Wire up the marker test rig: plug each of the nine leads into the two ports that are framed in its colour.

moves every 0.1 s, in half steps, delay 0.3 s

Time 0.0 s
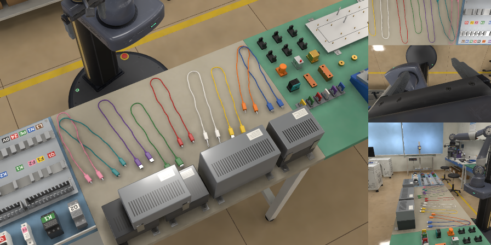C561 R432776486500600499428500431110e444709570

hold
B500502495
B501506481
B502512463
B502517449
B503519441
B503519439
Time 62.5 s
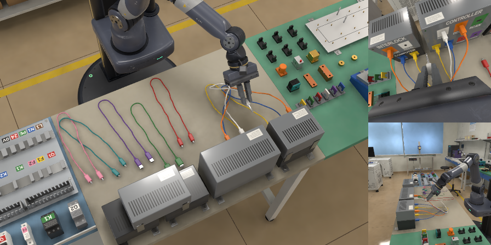C561 R568841459528577442410500456013e485766540

R534504466498498499500
R512498479
R501498492
hold
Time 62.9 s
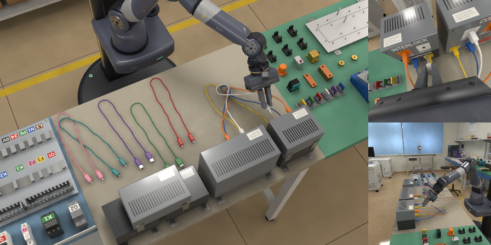C561 R584844455529577443410500455013e498775534

hold
R497496501
R500498500
R503498499
R501498496
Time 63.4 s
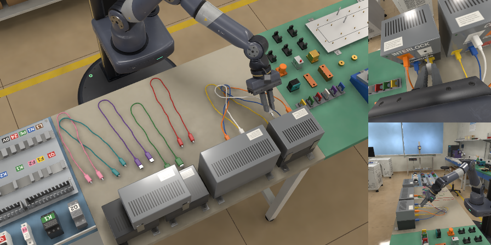C561 R585845453529576442411500455013e500777533

R502498494
R501498492
R500498494
R500498494
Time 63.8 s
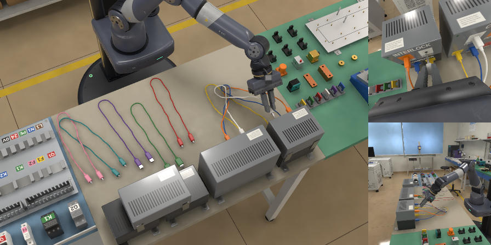C561 R586844453529576442411500455013e500777532

R502498494
hold
R498496499
hold
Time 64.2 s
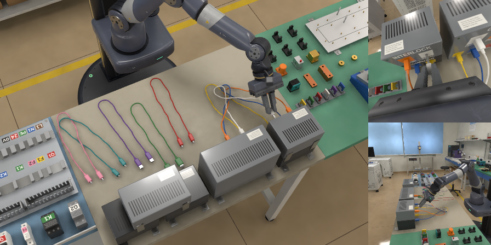C561 R587845451529576442411500455013e501779531

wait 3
R497494501
hold
hold
R503494491
R508494479
R510494474
R512496473
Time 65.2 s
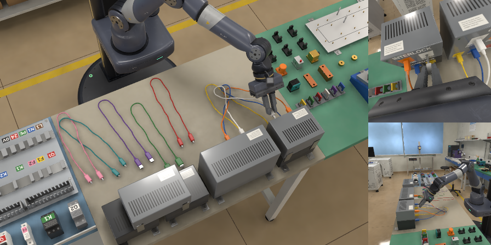C561 R587845451529577443411500455013e502779531

R514496469
R518496462
R516496463
R511494476
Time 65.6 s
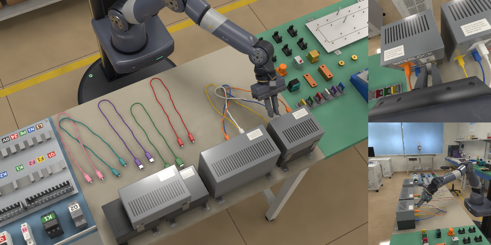C561 R589845448528578443411500455013e504782528

R502494494
R495494507
R495494509
hold
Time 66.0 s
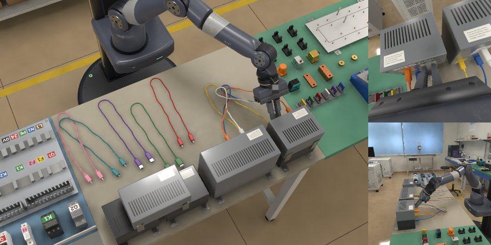C561 R590845445528578444411500455013e506785526

hold
R493494506500500500512
hold
hold
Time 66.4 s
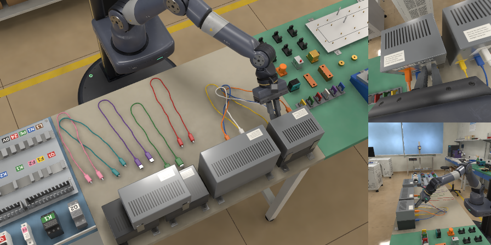C561 R590845445529576442411500455013e505784527

R497500501
hold
hold
hold
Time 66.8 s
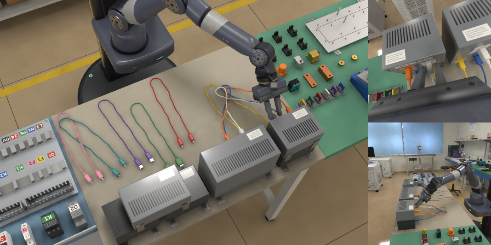C561 R590844446529576442411500455025e504783528

hold
hold
R498500499
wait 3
R487482519
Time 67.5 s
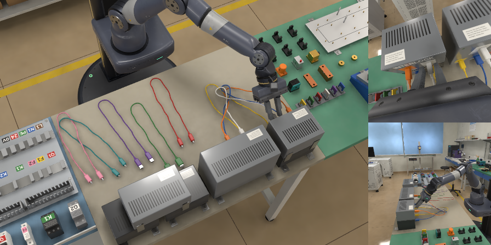C561 R590845445529576442411500455025e504783527

R472466535
R445462529
R417476510
R398490494
R394502487
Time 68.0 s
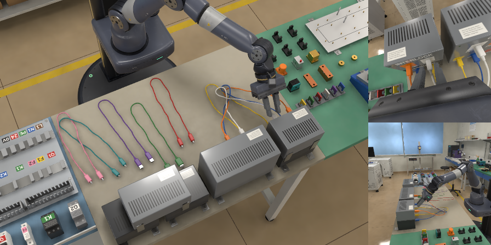C561 R587841449529576442411500455025e501779530

R394510482501502498500
R396514481
R396520481
R394524482502502501500
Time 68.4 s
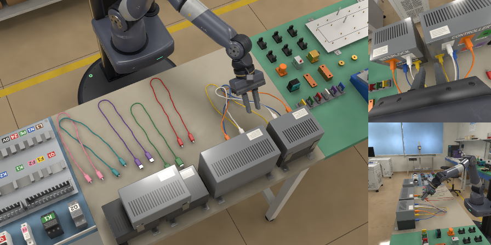C561 R567839448529576442411500455025e488769534

R397528484
R400534482500502500500
R404544482
R406548483500502500500
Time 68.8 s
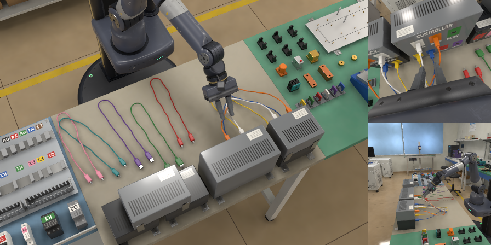C561 R545843444529576442410501456025e476764536

R406550484
R412548485500502500500
R426540488
R444530490
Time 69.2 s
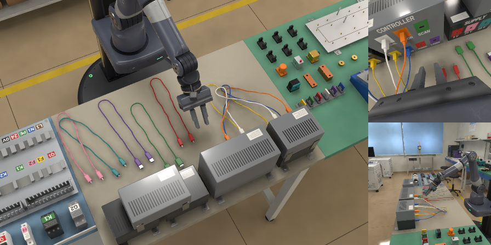C561 R523852439529576442410501457025e469762535

R468516495
hold
hold
hold
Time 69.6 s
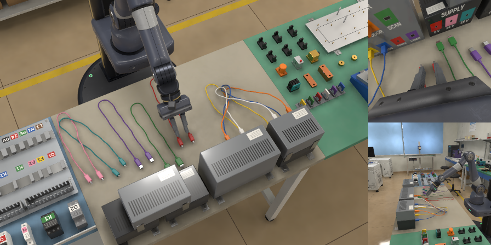C561 R507861436528576441409501458025e465763531

hold
hold
R502498501
hold
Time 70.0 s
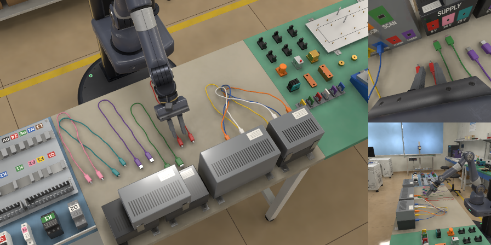C561 R506862436528576441409501458025e465763531

hold
hold
R501520492500502500500
R502542482
R501548485499502502500
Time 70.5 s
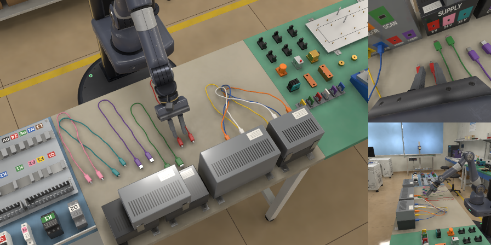C561 R506862436528576441409501458025e465763531

R500536496
R499520502500500500500
hold
hold
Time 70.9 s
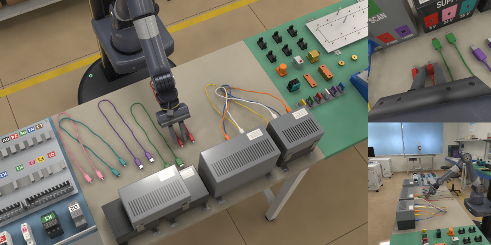C561 R507870433526576441409500459025e467766525

R498498499500500500475
hold
R499498502
hold
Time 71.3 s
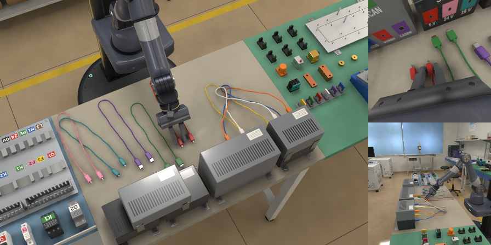C561 R507872433527576441409500459025e468767523

hold
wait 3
R500472500
R508446503
R533438514500498500500
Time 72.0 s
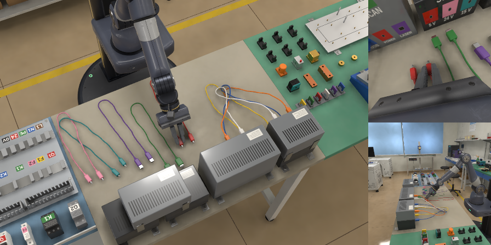C561 R507872433527576441409500459013e468767523

R565446522
R589466513500496500500
R602486495500496500500
R593512468500496500500
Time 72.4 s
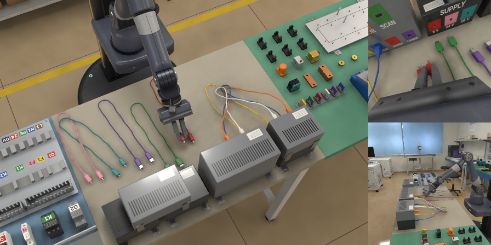C561 R510863434527576441409500458013e467764529

R577524447
R552522445
R532514454
R512504474
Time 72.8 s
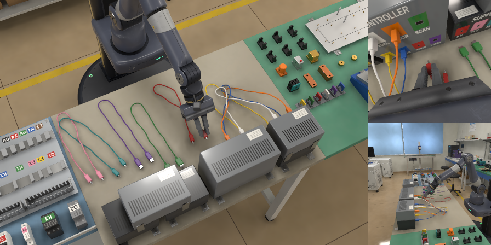C561 R530860433528577442410500456013e476768527

R501500492
hold
hold
hold
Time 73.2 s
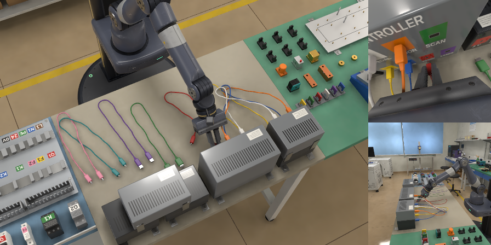C561 R539864424528577442410500456013e482775518

hold
R496498500
hold
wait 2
R502498501
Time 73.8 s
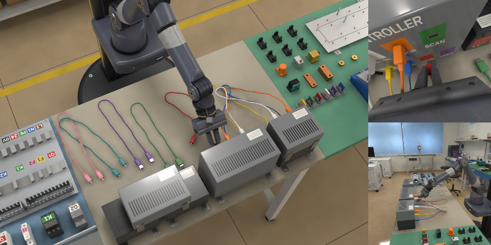C561 R539863424529576442410500456013e482774518

R505498498
R506498496
R504498495
R502498494
R503498492
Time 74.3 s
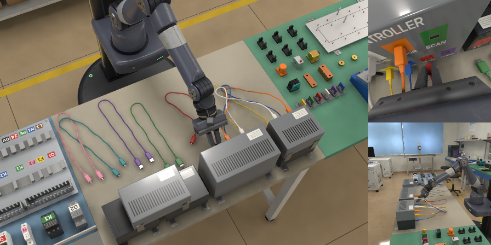C561 R540863423529576442410500456013e482775518

R505498487
R507496481
R509496480
R512496474
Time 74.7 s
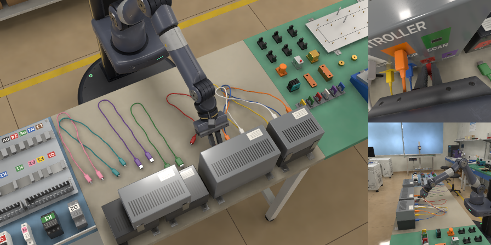C561 R540864422528577443410500456013e483776517

R511498476
hold
R502498494
R499498504
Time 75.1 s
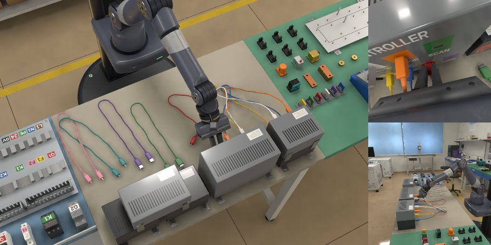C561 R541864420527578444410500456013e484778515

R496496505
R496496505
hold
hold
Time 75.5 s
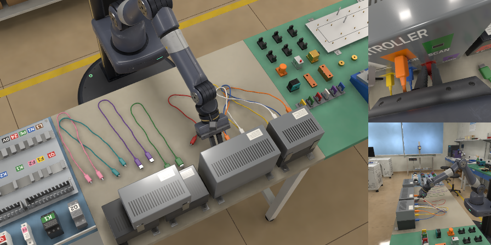C561 R541864420528577442410500456013e484777516

R497496503500500500512
hold
hold
hold
R499500502
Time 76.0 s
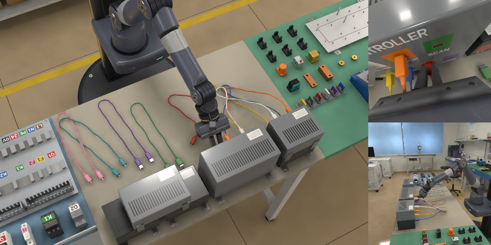C561 R541864420529576442410500456017e483777516

hold
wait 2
R489482517
R475470533
R447470529
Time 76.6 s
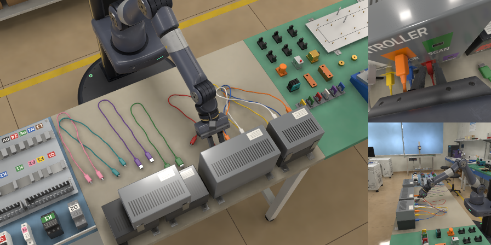C561 R541864420529577442410500456025e483777516

R421480513500498500500
R406492500500496500500
R402500489501494498500
R399502484501494498500
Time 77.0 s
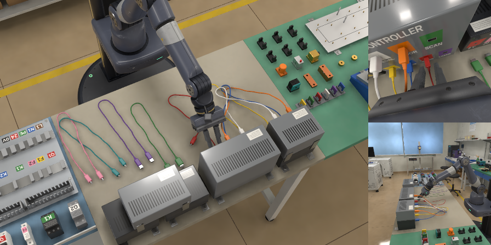C561 R535859425529576442410500456025e479772521

R401502485500492500500
R399504484500492500500
R401504485500492500500
R399502484500492500500
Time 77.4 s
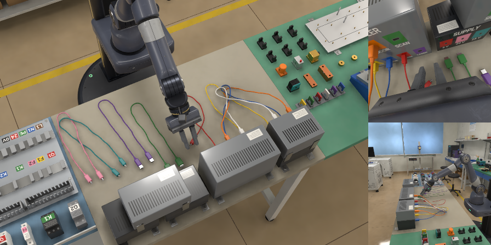C561 R514858423531576443412501452025e468768522

R399502484500492500500
R403504486499492502500
R405506486499492502500
R419508487500494500500
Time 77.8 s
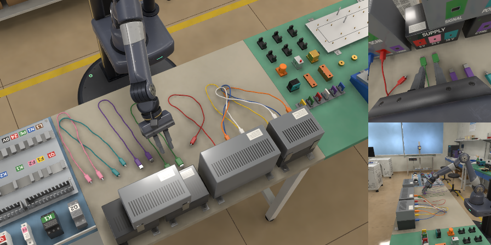C561 R492859419535576445415501447025e459767520

R441510491
R470506495
hold
hold
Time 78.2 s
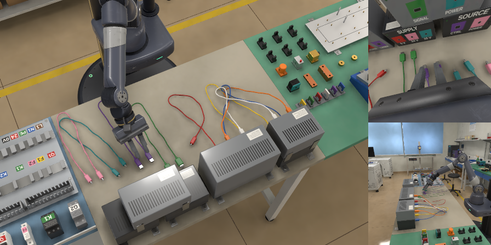C561 R472861415538576447418501443025e450769517

hold
hold
hold
R501500503
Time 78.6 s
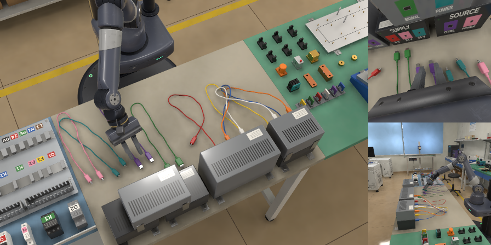C561 R468862414538576447418501443025e449770516

hold
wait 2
R503522491
R506542483497502501500
R505546487
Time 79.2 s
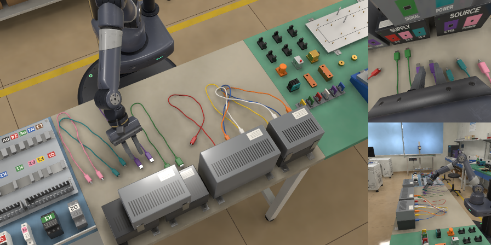C561 R468862415537576447418501443025e449769516

R501536496
R499522502
R499506502
hold
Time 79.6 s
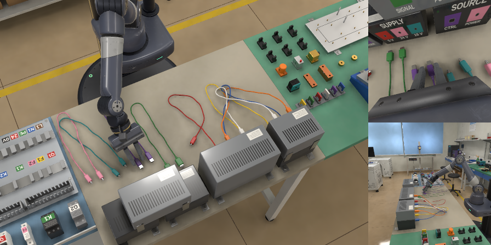C561 R469870412537576446418500443025e449773511

R500498500500500500475
hold
hold
hold
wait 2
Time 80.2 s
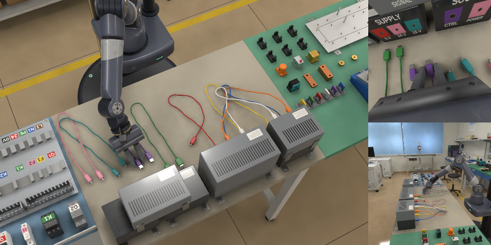C561 R469872412537576446418499443025e449774510

hold
hold
R501476503
R504452506
R520432514500502500500
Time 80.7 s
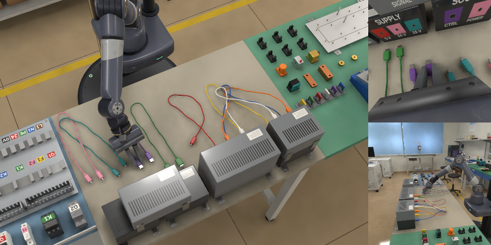C561 R469872412537576446418499443015e449774510

R543430522500504500500
R564444530500506500500
R579466535500506500500
R589484537500506500500
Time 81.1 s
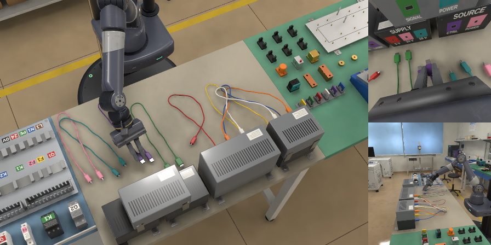C561 R472861414536576446417500444015e450770515

R591496536500506500500
R591500529500506500500
R594500524500508500500
R594508516501508498500
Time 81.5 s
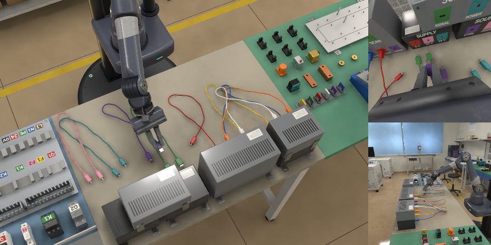C561 R490855421533576444414499448015e457765524

R593518502499508497500
R583532484
R569536468500504500500
R548528462
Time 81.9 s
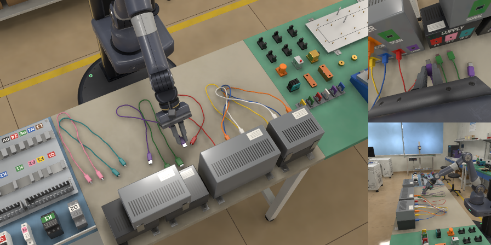C561 R511856426530576442412500453015e465765526

R528514465
R512504479
hold
hold
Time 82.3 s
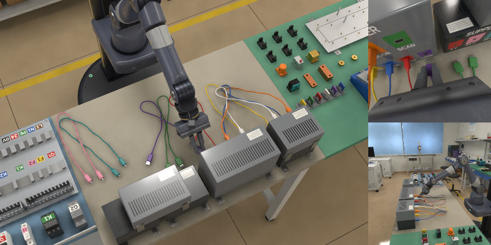C561 R525863419529576442411499455015e475772518

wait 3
R497498501
R496498500
hold
hold
